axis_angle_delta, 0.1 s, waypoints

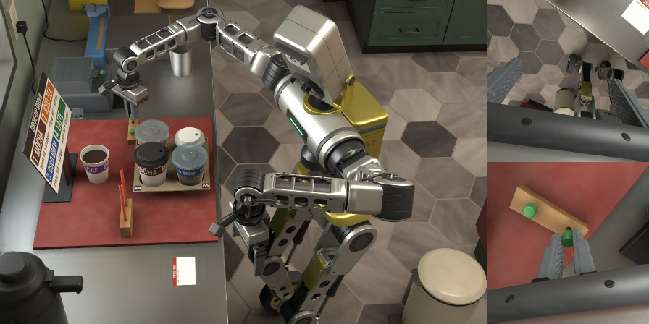R 445 -450 69, 0 0 -100, 43 -90 0, 14. L 394 314 251, 0 0 -100, 0 -100 0, 110. Base. Camera 813 1167 1461, -30 -65 -70, -92 40 3

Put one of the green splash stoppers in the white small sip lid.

right position: -1.4 2.4 5.7; rotation: 0.06 -0.24 -0.97 0.3; gripper: 0.8
left position: 0.0 0.0 0.0
base: 0.0 0.0 0.0
